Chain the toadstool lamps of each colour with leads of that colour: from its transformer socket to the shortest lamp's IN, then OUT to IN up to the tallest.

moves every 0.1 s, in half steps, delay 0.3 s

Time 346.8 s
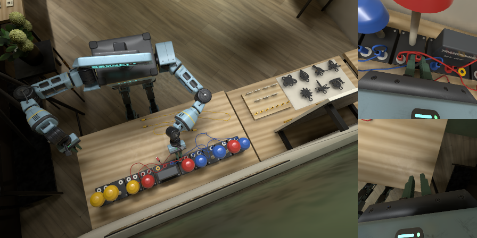C570 R359806308513598487428500431016e299755372 L515837301525573437407500464013e550788395

L500514500
L500512502
L500514502502500500500
L500520502504500501500
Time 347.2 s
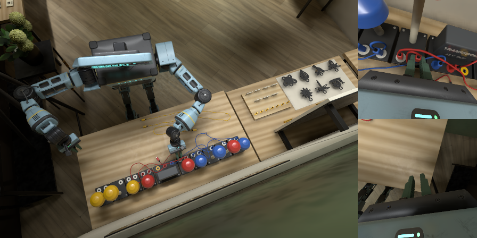C570 R359806308513598487428500431016e299755372 L515840301524573437407500464013e550790396

L500518502
hold
hold
L500526502
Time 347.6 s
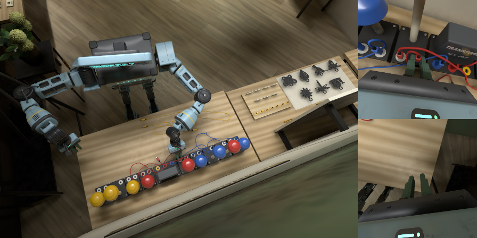C570 R359806309513598487428500431016e299755372 L515841302525573437407500463013e550791396

L497536503
L499542504507500504500
L499548504
hold
hold
